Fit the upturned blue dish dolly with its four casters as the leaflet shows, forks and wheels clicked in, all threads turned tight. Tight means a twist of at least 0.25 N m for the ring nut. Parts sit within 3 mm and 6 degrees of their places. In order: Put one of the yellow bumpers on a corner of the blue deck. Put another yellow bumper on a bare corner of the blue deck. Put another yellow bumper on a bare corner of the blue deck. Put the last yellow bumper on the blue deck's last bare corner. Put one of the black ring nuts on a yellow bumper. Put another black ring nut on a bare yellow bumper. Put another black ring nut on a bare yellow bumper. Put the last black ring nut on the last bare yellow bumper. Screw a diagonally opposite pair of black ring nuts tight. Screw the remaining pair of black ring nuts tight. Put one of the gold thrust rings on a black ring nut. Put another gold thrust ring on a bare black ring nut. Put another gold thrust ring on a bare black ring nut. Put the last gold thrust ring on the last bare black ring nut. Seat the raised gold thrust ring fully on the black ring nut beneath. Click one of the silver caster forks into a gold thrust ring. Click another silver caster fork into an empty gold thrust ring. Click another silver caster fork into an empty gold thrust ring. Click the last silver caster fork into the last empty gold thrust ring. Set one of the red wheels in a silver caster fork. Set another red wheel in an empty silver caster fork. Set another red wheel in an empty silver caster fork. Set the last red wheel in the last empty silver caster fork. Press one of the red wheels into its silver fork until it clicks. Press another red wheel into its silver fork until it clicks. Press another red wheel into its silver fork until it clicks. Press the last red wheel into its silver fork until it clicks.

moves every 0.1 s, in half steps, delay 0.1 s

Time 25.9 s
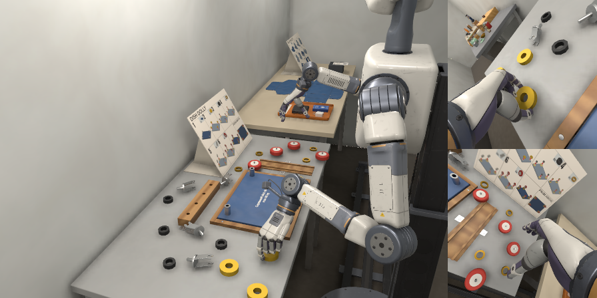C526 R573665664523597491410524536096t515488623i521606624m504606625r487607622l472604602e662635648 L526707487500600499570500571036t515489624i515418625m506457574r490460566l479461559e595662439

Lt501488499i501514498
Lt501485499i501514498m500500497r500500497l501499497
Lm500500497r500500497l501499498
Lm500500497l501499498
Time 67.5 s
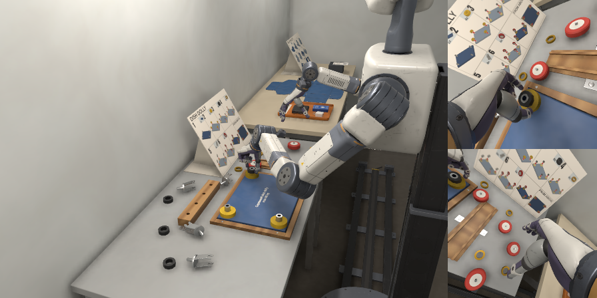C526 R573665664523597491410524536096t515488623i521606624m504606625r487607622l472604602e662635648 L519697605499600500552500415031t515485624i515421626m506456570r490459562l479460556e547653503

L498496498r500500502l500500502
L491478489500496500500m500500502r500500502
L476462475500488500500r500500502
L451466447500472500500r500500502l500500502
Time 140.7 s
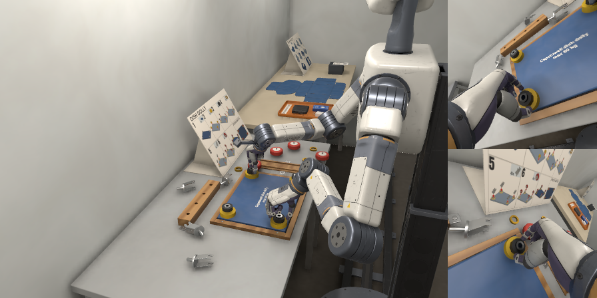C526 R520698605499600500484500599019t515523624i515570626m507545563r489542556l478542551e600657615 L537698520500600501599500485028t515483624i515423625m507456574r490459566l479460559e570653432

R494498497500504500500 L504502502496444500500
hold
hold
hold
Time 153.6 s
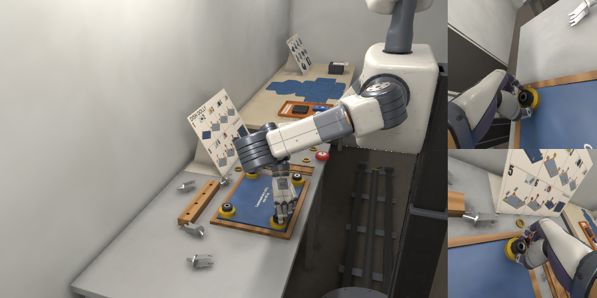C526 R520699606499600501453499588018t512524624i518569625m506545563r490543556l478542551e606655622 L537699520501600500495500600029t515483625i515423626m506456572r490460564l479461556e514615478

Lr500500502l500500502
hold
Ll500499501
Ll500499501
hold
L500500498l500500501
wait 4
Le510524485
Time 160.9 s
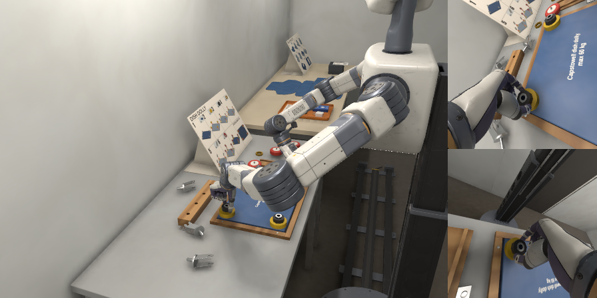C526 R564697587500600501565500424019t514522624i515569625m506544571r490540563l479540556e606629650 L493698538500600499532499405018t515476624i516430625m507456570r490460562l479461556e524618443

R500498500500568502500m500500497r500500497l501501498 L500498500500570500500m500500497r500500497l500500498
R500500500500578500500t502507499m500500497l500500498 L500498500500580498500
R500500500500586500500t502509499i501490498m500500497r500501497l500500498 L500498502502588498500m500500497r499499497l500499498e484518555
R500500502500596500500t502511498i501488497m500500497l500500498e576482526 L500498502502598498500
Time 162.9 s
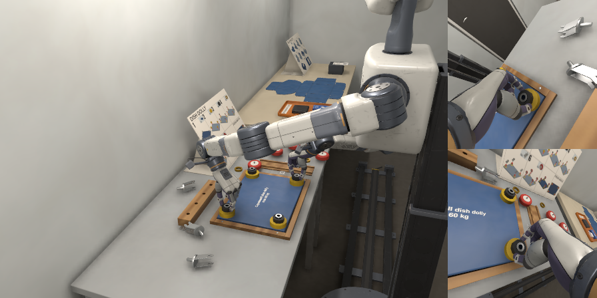C526 R563698588499600499450501587020t515522624i515569625m506545563r490542556l478542551e651669598 L492698537500600501434499575019t517476624i516430625m507455563r490458556l478458551e516616497

R502498498500510498500
Rt502510498i501490498m500500499r499501499
Rt502506499i501494499
Rt501503499i501497499 Lt499491498i501510498
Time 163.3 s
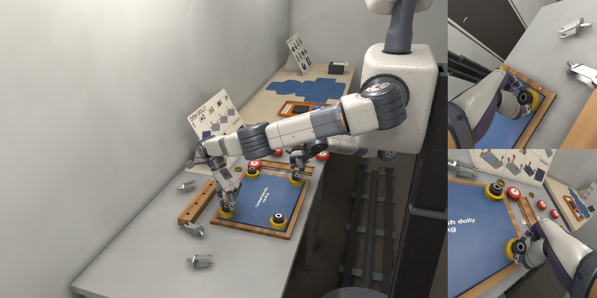C526 R563698588500600499466500594020t515522624i515569625m506545563r490543556l478542551e648670591 L492698537500600500434500575019t516476624i516429625m507455563r489457556l478458551e517616497

R504498498t500501500i500499500m500500501r501499500 L504494502t500499500i500501500
R504498498500480500500t500498500i500501500m500500501 L506494503500480498500t500502500i500498500e498496500
R502500498500440500500t500496500i500503500e530482580 L506494503500438498500t500504500i500496500
R502500500502404500500t500494500i500505500m500499502r500499502l500499501 L502498500500400500500t499504500i500496500
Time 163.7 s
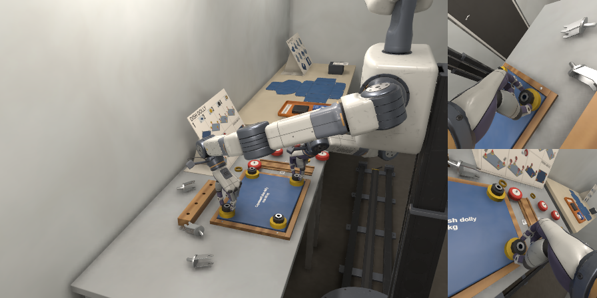C526 R564697587500600500453500588023t516521624i515573626m506545563r491542556l478542551e651669597 L493697538500600500423500564023t517479624i516427625m507455563r489457556l478458551e516615497

R502500500500388500500t499496500i500505499m500499506r500499506l500498504 L500502500500384500500t500503500i500497500
R500500500500384500500m500498507r499499505l500499503e528430660 L498502498500380500500i500499500
R498500498498382500500i500501500m500499507l501499505 L498502496500378500500
R500498500498382500500m500500505r500500502 L500500496500378500500e500508381
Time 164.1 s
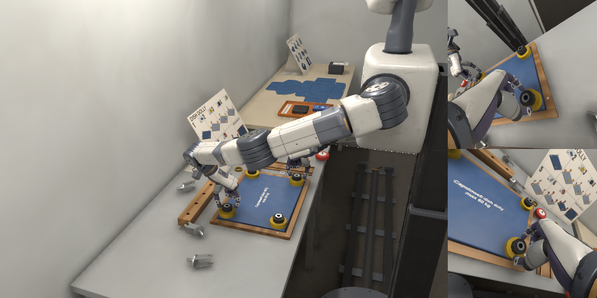C526 R564698587501600501409500541029t515517624i515578625m506543569r490541561l478540554e656661618 L493697538500600500400500502027t516482624i516424625m507455563r489457556l478458551e516618489

R500498500498382502500m500501504r500500502l500500503 L500500498502378500500t499501500m500501505r500502503l500501503
R500498502498384502500r500500502l500500502 L500500498502378500500i499499500m500501507r501503504
R500500502498386500500r500500502l500500502 L502500498502382500500e523500378
R500498502498390500500r500500502 L502500498502386500500m500500504r500502503l500500502
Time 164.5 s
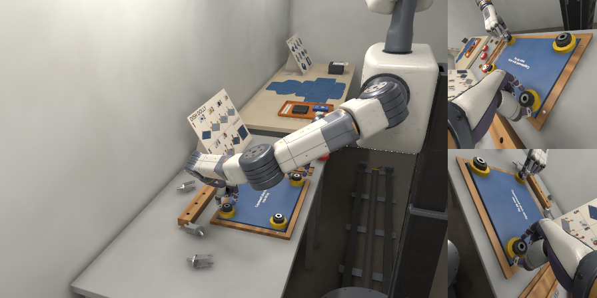C526 R564698587501600501406501466029t515517624i515577625m506544574r490541563l478540558e652643644 L493697538500600499429499430027t516483624i515424625m507456568r490459559l478459553e517620466

R498498502498402500500r500500502 L500500498502398500500m500500503r500500502e519480414
R498498502496410500500r500500502 L502502498502406500500m500500503r500500502l501502503e511468435
R498500502496420500500l501499501 L502500500502418500500m500500503r500500502l501502503
R498500502498428500500 L502500500502426500500r500500502l501501503
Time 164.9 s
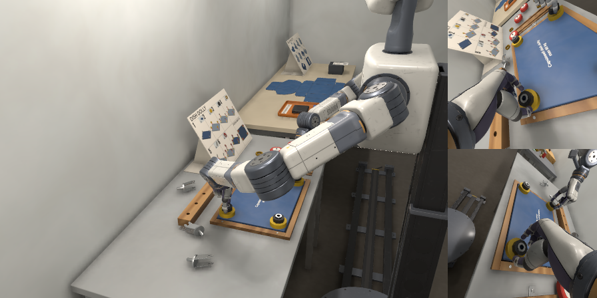C526 R564697587501600501445501416029t515517624i515577625m506544574r490541566l478540559e639630656 L493697538500600499488499401028t516483624i515424625m507457572r490460562l478461556e520617449

R498500500498434500500 L502500500500434500500r500500502e511496473
R498498498500436500500 L504498500500436500500r500500502l500500502e525528472
R498500498500432500500 L504500500500430500500r500500502e543568472
R498498500500426500500 L500500500502422500500l500500502e556592480
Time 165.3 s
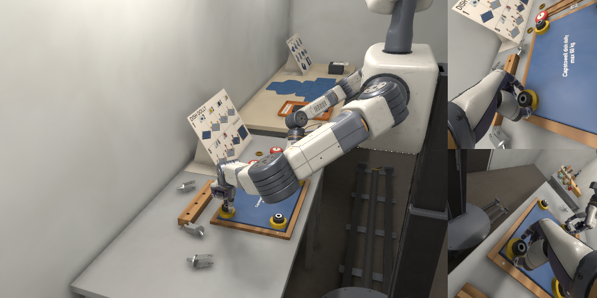C526 R564697587500600500492500400029t515517624i515577625m506544574r490540566l479539560e627629656 L494697538501600499537499407028t516483624i515424625m507456574r490460565l479461559e524619442

R500500500500418500500 L496502500500412500500r500499501e561600496
R500500500500406500500 L496500500500400500500
R500500500500394500500 L496500500500388502500
R498500502500386500500 L498500500500380502500
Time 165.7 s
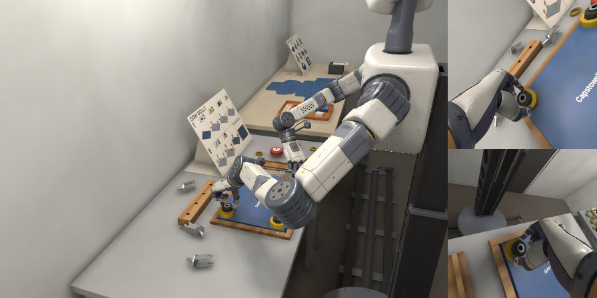C526 R564697587500600500541500409029t515517624i515577625m506544574r490540566l479539560e617631653 L493697538501600500579499439028t516483624i515424625m507456574r490460566l479461560e532632442

R498500502500384500500 L498500500498378502500
R498500500500382500500 L500500502498376500500e517564606
R500500500500382500500 L500500502498376500500
R500500500502382500500e412472459 L502500502498376500500
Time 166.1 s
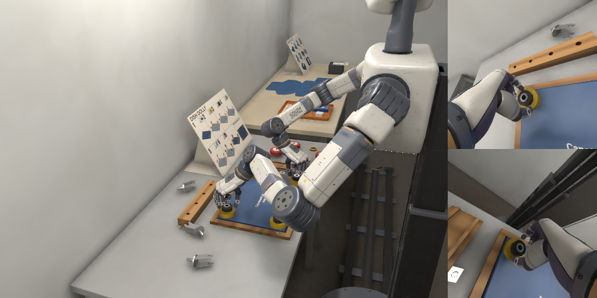C526 R564697587500600499593500463029t515517624i515577625m506544574r490540566l479539560e600632646 L493697538500600501599500513028t516483624i515424625m507456574r490460566l479461560e538646457

R500502500502382500500e405446464 L504500502496382500500
R498500500502382500500e401422466 L504500502496418498500
R500500500500382500500e406414460
R500500500500384500500e424428460 L500500500498490500500
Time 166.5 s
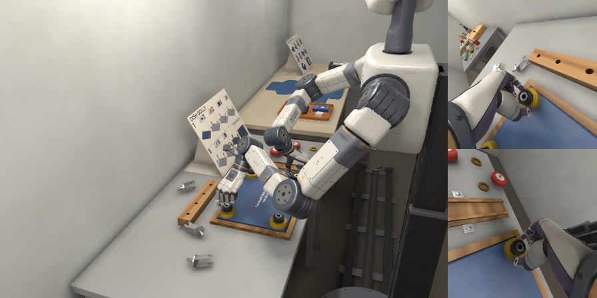C526 R564697587500600500592500539029t515517624i515577625m506544574r490540566l479539560e583623639 L493697538500600501570500571028t516483624i515424625m507456574r490460566l479461560e542653478

R502500498500390500500
R502500498500422498500 L502500500
R500500500500464498500
R500500502
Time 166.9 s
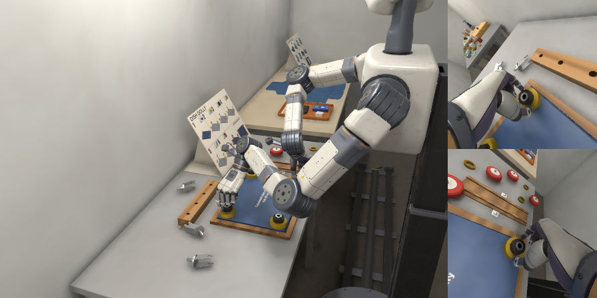C526 R564697587500600500552500585029t515517624i515577625m506544574r490540566l479539560e572613632 L493697538500600500569500572028t516483624i515424625m507456574r490460566l479461560e541653479

hold
hold
R498502500500506502500t500510500i500489500 L498502498500506500500t499489500i500511500
R498502500500516502500t500512500i500488500 L496504498500516500500t499497500i500503500
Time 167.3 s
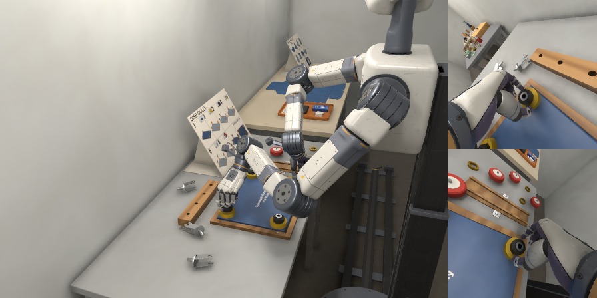C526 R564697587501600500551500586029t515517624i515577626m506544574r490540566l479539560e571613632 L493697538500600500569500572027t516483624i515424625m507456574r490460566l479461560e541653479

R498502502500552500500t500511500i500489500 L496506498500552500500t500492499i501508499m500500499r500500498l500500498
R500502500500590500500t501503499i501495498l500500499 L498504500500588498500t501489497i502512497m500500497r500500497l501500497e486476408
R500502500500616500500t503509498i502489497m500500497r500500497l500500498 L500502498500614500500t501486496i502515496
R500502500498622500500t504516496i503483495l500500497 L500500500502620500500m500500497r500500497l501499497
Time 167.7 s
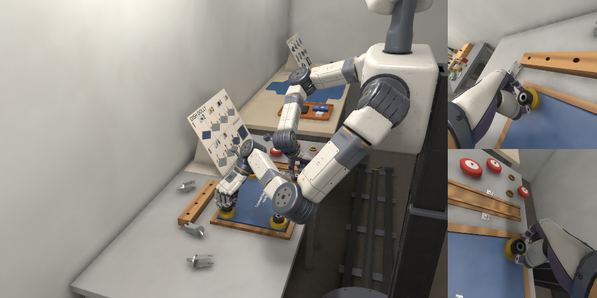C526 R564698587500600500580500560020t513522625i515570626m506544574r490540566l479539560e574615634 L492698538500600500591500541019t516477624i515429625m507456572r490460564l479461558e540652470

R500500500498622500500t503517496i502484496m500500497r500500497l501500497e557516550 L502500500502622500500t500483496i502516496m500500497r500500497e482442385
R500500502498622500500t503518496i502483496m500500497r500500497 L500498500502622498500t500484497m500500497l500500498
R500500502500622500500m500500497r500500497l501501497 L502498500502622498500m500500497r500500497l500500498
R500500502500620500500m500500497e582506559 L502500500502620500500m500500497l500500498
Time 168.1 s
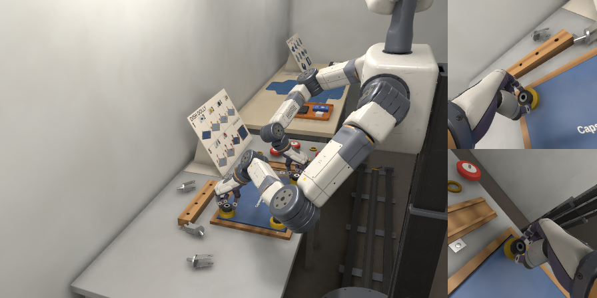C526 R563698587500600500596500474019t514523624i516570625m506544569r490540562l479539556e588620645 L493698537501600500589499454018t515476624i515429625m507456568r490460560l479460555e535638446

R502500502498608500500m500500497r500500497l500500498 L502500500502608500500e462420462
R502500502498592502500t504518496m500500497l500500498 L500500500502592500500m500500497r500499498l500499498
R502500502498582502500 L500500500502582498500
R504500500500578502500t505517496m500500497r500501498l500501498 L500500500502578498500
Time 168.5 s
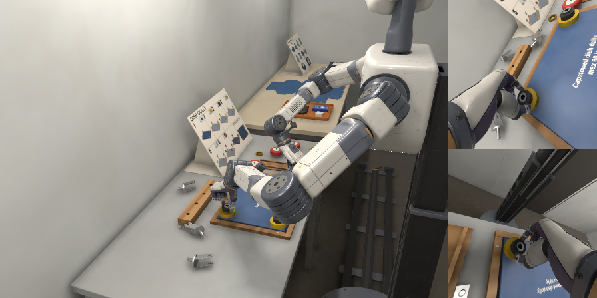C526 R563698587499600500566500425019t513523624i516570626m506544566r490540559l479539553e599620652 L493698537500600500549500413018t514476624i515429625m507456565r490459558l479460553e530627441

R504500500500576500500 L498500500500576500500t502485496m500499498r499499498l500499499
R504500500500574500500 L498498500500574500500
R504500500500580500500m500501498r499501498l500501499e566488527 L500500500500580500500
R504500500500588502500 L500498502502588500500
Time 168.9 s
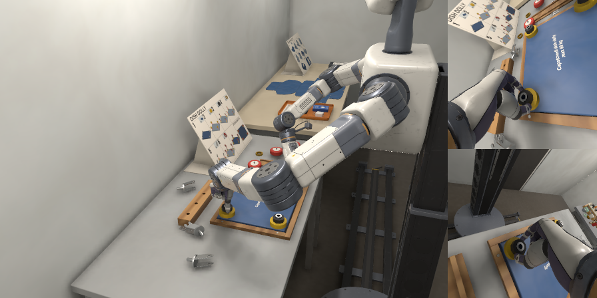C526 R563698587500600500521500402019t513523624i516570626m506544564r491541557l479540552e611620657 L492698537500600499502499400019t516476624i515429625m507455563r490458556l478458551e524621444

R504500500500594502500 L502498502502596500500
R504500498498594502500t505517496r500502499l500501500e585512511 L502498502502596500500
R504500496498594502500e595538496 L502498502500596500500
R506500497500594502500e603562479 L502498502500594500500
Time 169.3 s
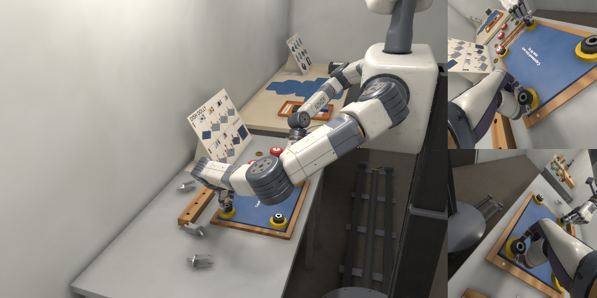C526 R563698588499600500462500408019t514523624i516570626m506545562r490543556l478542551e624618661 L492698537500600500445500417019t516476624i515429625m507455563r490458556l478458551e521623455

R506500497500592500500e594566468 L502498502500592500500
R504500496500592500500 L502498500500592500500
R504500496500600502500 L502498500500600500500
R504500496502612502500 L502498502500612500500e490476614
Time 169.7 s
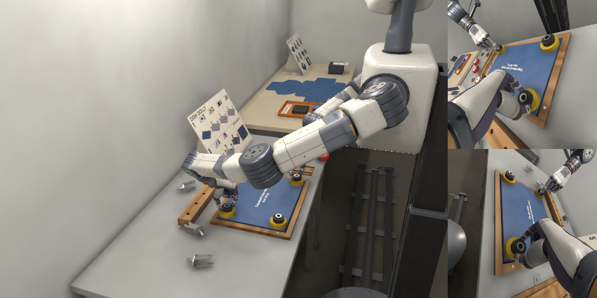C526 R563698588500600500416501446019t514523624i515570626m506545562r490543556l478542551e641630656 L492698537501600501407501463019t516477624i515430625m507455563r490458556l478458551e518623472

R502500496502620502500 L502498502498620502500
R502498496502624502500 L502498500498622502500
R502498496502624502500 L500498500500620502500t499483496r500499500l500500499e503480569
R500498496500624500500 L500498500500616500500
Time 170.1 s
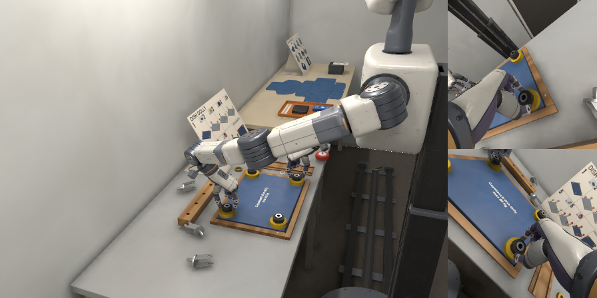C526 R563698588500600500402500521019t515523624i516570626m506545562r490543556l478542551e651648640 L493698538501600500408500538019t517477624i515430625m507455563r490458556l478458551e517619492

R500498496500622500500e478592345 L500498500498582502500
R500498496502618500500 L500498500498542502500
R500498496502582500500t505517495i501483495
hold
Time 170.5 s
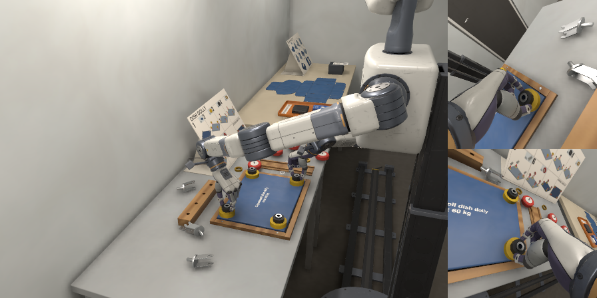C526 R564698588500600500445500583019t515523624i516570626m506545562r490543556l478542551e649665612 L492698537501600500434500575019t516477624i515430625m507455563r490457556l478458551e517617498

R500498498502510500500
L502498502
hold
Rt501517496
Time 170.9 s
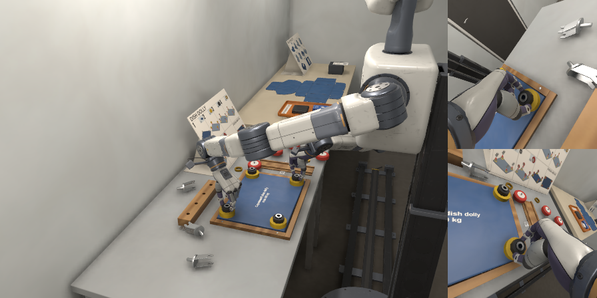C526 R564698588500600501453499588019t517523624i514570625m506545562r490543556l478542551e647668605 L492698537500600500434500575019t516477624i515430625m507455563r490457556l478458551e517617498

R498498496t501510498i502491498 Lt499491498i501508498
R496498496498500500500t500501500i500499500 Lt500499500i500501500
R496498496498478500500t501498500i500502500 L502496502500480500500t500502500i500498500
R496498498498436500500t501496500i500503500e518470580 L502496502502438500500t500504500i500496500
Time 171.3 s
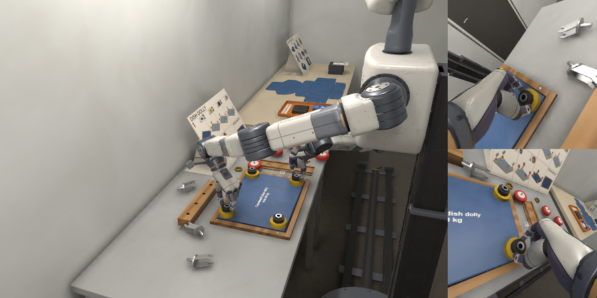C526 R564698587500600500453500588020t516523624i514572626m506545562r490543556l478542551e647668605 L492698538500600500434500575021t516478624i515429625m507455563r490457556l478458551e517617498

R498498498500398500500t500493500i500505500m500499502r500499502l500499501 L502498500500400500500t500504500i500496500
R500498500500380500500t499495500i501505500m500499506r500498504l501498503e524418655 L500502498500380500500t500503500e496514443
R500498500500376500500t498497500i501503500m500500507r500496505l501497504 L500502498500378500500t500503500m500501505r500501502l501501503
R500498500498376500500m500501507r500498506l501499505 L498500498500380500500i500499500m500501506r500503503l500501503
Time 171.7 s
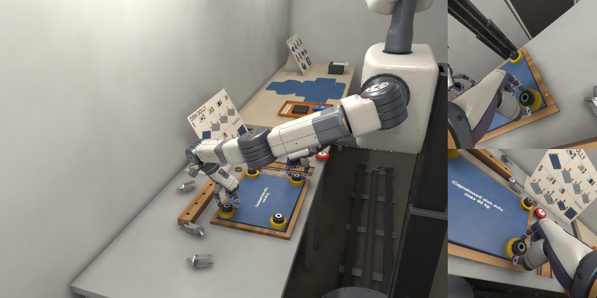C526 R563698587501600501406500533029t516517624i515577626m506544567r490541559l479540554e651655631 L493697538500600500401500512027t516482624i515425625m507456563r490458556l478459551e516619489

R500498498498376500500m500500506r500500504 L500502496502378500500t499501500m500501507r500502506e502514382
R502500498498374500500r500501503l500499503 L498500498502378500500i500499500m499500506r500500504l501501505
R502500500498380502500m500499503r500500502l500500502 L500500498502382500500m499500505r500500503l501500503
R500498502496392502500r500500502l500500502 L500500500502392500500r500500502l500500503
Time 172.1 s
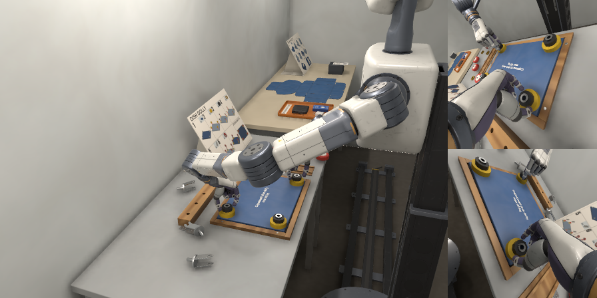C526 R564698587501600501407502463029t515517624i515577626m506544573r490541563l479539558e647640648 L493698538500600499416499445028t515483624i515424625m506457571r490459562l478460555e517621472

R498496502496400502500r500500502 L502500498502400500500m500500502r500500502l500500502e523496400
R498498502498406500500 L500500500502408500500r500500502
R498498502498406500500e424464518 L500500498502410500500r500500502
R498498500498408500500 L500500498500412500500m500500501r500500502l500500501
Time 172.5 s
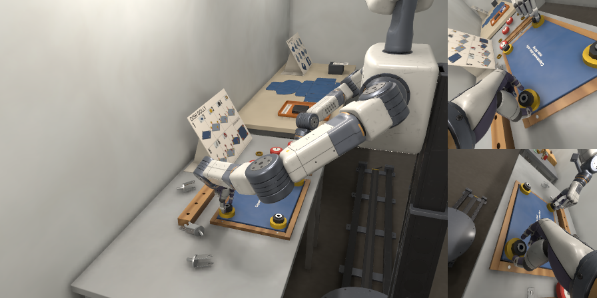C526 R564698587500600501448501415029t515517624i515577626m506543574r490541566l478539559e636626658 L492698538500600499467500406028t515483624i515423625m506457574r490459564l478460558e521621453

R498498500498416500500 L502500498500416500500
R500500498498422500500 L504500502502424500500e516496465
R500500500500426500500 L504500502502428500500e529530473
R500500500500422500500 L504500502500424500500l501501501e547566477
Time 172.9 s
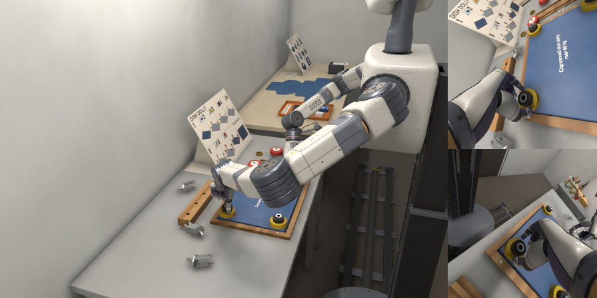C526 R563698587500600500500500400029t515517624i515577626m506543574r490541566l478539559e623625658 L493698538500600500519500402028t515483624i515423625m506457574r490459566l478460559e523618444

R498500500500416500500 L500500502500416500500e564594489
R498500500500410500500 L498500500500410502500e574608506
R500500500500398500500 L496500498500396502500
R500500500500386500500 L496502498500384500500
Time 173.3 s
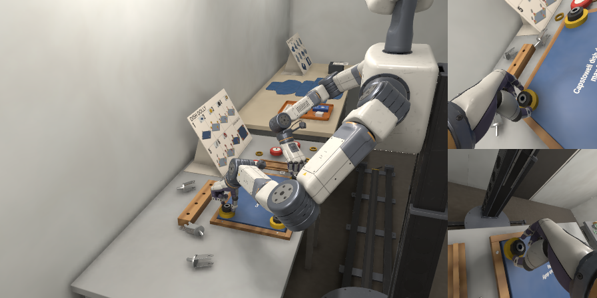C526 R563698587500600500560500420029t515517624i515577626m506543574r490541566l478539559e606626652 L493698538501600500574500432028t515483624i515423625m506457574r490459566l479461560e537638443

R500500500500380500500e401492449 L496500500500378500500
R498500500502376500500e401480449 L498502500498376500500
R498500500502376500500 L500500500498378500500
R500500500502378500500 L502502500498378500500
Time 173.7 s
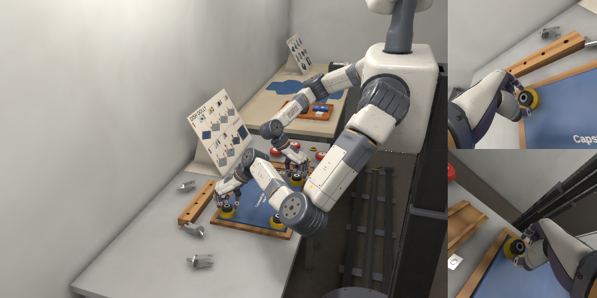C526 R563697587500600499598500478029t515517624i515577626m506543574r490541566l478539559e592625645 L492697538500600501600500496028t515483624i515423625m506457574r490459566l479461560e543649454

R500500500500378500500e429468452 L502500502496378500500
R500500498500378500500e420440453 L504502502496384500500e507516625
R500500502502378500500e422430454 L504500502496422500500
R500502500502386500500
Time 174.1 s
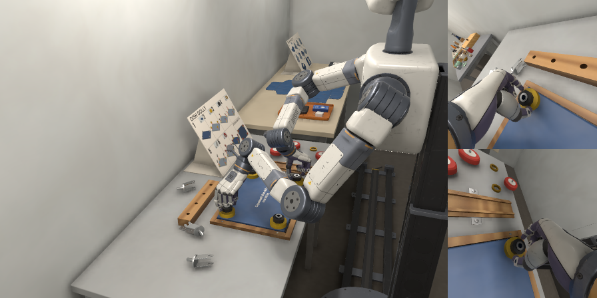C526 R563697587500600499583500555029t515517624i515577626m506543574r490541566l478539559e578619636 L493697538499600501575500566028t515483624i515423625m506457574r490459566l479461560e547657476

R500500500500422500500 L502500500498492498500
R502498498500464500500
hold
hold
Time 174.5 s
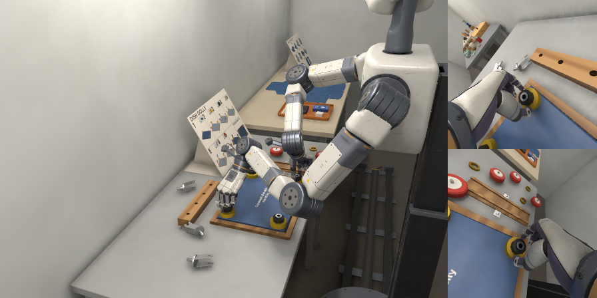C526 R563697587500600500551500586029t515517624i515577626m506543574r490541566l478539559e571612632 L493698538500600500569500572028t515483624i515423625m506457574r490459566l479461560e547657481

hold
hold
R500502498500506500500t500505501i500494500 L498500498500504500500t500494500i500505500
R502504500500516500500t500512501i500488500 L498502498500516500500t500488500i500511500
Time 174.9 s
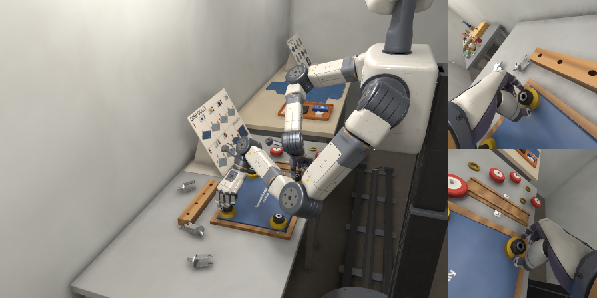C526 R563697587500600500551500586029t515517624i515577626m506543574r490541566l478539559e571612632 L493698538500600500569500572028t515483624i515423625m506457574r490459566l479461560e547657481

R502504502500552500500i500488500 L498502498500552500500i500511500e490492441
R500502500500590500500t500500499i500498499 L498502498500588500500t500499500i500502500
R500502498500614500500t501506498i501493498m500500498r500500498l500500499e539522534 L500502498500612500500t501494498i502508498m500500498r500500498l500500498
R500502498500622500500t502513496i502487496m500500497r500500497l501500497 L500502500500620500500t501487496i502513496m500500497r500500497
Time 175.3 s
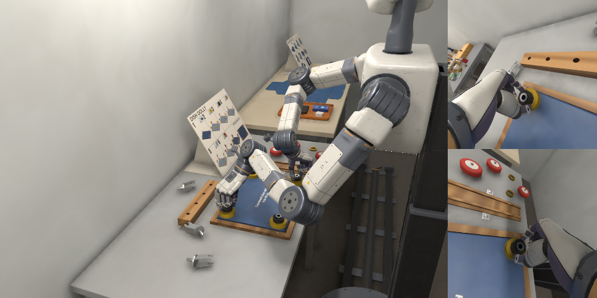C526 R564698587500600500580500559022t514521625i515572626m506543574r490541566l478539559e573614634 L492698537500600500592500540020t515478625i515428626m506457574r490459566l479461560e545655472

R498500502500622500500t503516496i502486496 L500502500502622500500t500484496i502515496m500500497l501500497e478446381
R500500504498624500500t504518496i502484496m500500497r500500497 L502500500502622500500t500483496i502516496m500500497r500500497l501499497
R500500504498624500500t504518496m500500497r500500497l501500498e572510558 L502500500502622500500t500483496m500500497r500500497
R502500504500622500500m500500497l500500498 L502500500500620500500m500500497l501500498
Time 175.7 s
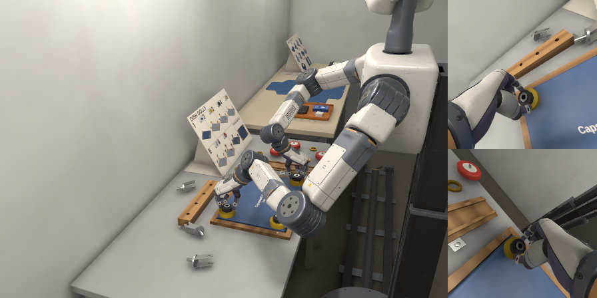C526 R563698587500600500599500484019t513522624i515569625m507544570r490541562l479539556e583618642 L492698537500600499593500463018t516476624i515429625m506457571r490460562l479460556e541646451

R502500504500610498500t505518496m500500497r500500497l500500498 L502500502502610498500m500500497r500500497l500500498e450414455
R504500504500598500500m500500497l500500498 L502500500502596498500
R504500502500590500500t506518496m500500497r500501497l500501498 L500500500502588498500i502517496m500500497r500499497l500500498
R506498503500586500500e572494538 L500500500500584500500
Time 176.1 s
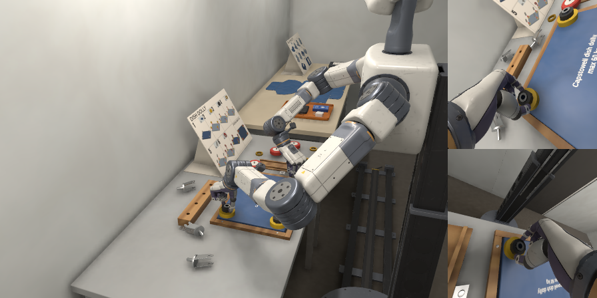C526 R563698587500600500565500424019t513522624i515569625m507544567r490540559l479540554e598620652 L493698537500600500548500412018t514476624i515429625m506457567r490460559l479460554e533631441

R506498503498584500500m500500497l500501498 L500500500500582500500t502484496m500500497r500499498l500499498
R506500501498584500500m500501498r499501498 L500500500500582500500
R506500501500590500500 L500498500500590500500
R508500501500598500500 L502498500502596500500m500499499r499499499l500499499
